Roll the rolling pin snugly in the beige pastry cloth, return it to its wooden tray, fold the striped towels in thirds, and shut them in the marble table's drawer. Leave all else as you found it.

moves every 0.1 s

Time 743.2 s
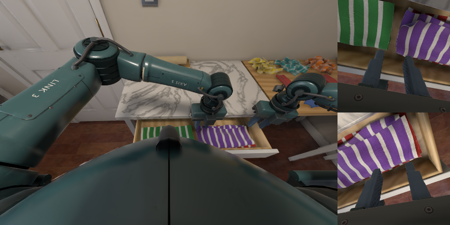C554 R594609311500600500598500483036e634537250 L533609311500600500600500504030e460538315 E500554

R505496497 L500502489500486500500
R506495496 L499502486500482500500
R506495497500500500504 L499503486500482500500
R506495497 L499503486500482500500
R506495497 L499503485499482500500
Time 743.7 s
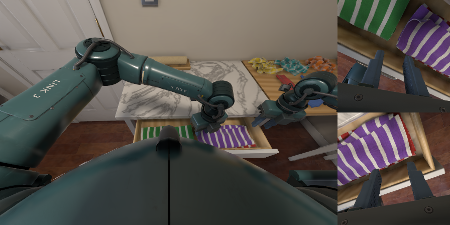C554 R597606309500600500598500483040e634537246 L533610303500600500593500535030e460538314 E500554

R505495497 L499502485499482500500
R505495497500500500505 L499503486500482500500
R506496497 L499503486500482500500
R506495496 L499502485500481500497
R506495497 L499502485499481500500
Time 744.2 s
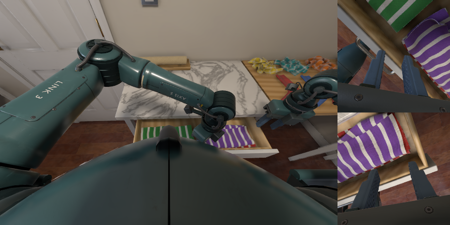C554 R600603308500600500598500483045e634537242 L532611296500600500576500565027e461538314 E500554

R506495497500499500505 L500503486499482501500
R506495497 L500503486500482501500
R506495496500500500500 L500504486500482500500
R507494496 L499505486500482500500
R507494497500500500504 L499506486500483500500
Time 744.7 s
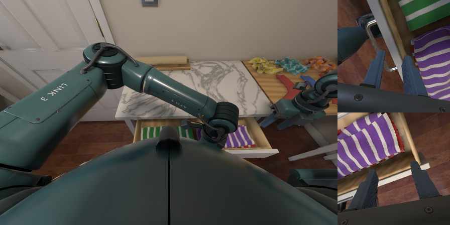C554 R604600306500600500599500483054e634538238 L532613288500600500551500586027e464540314 E500554

R507493497 L500507486500483500500
R507493497e499504492 L500508486499483500500
R507493497e500505492 L500509487499483500500e506503497
R507493497500500500504 L500508487500483500500e506502498
R507493497 L500508487500483500500
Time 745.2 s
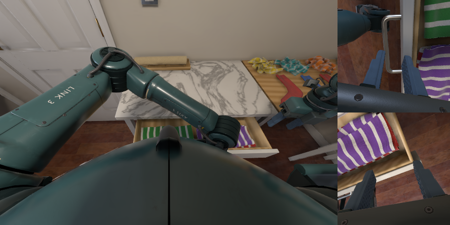C554 R607596304500600500599500483058e634539235 L532617281500600500522500597027e467542313 E500554

R507494496 L500509486500483501500
R507493497 L500508487500483501500
R507494497 L500507488500484500500
R504496498 L500505492499490500500
L500502497
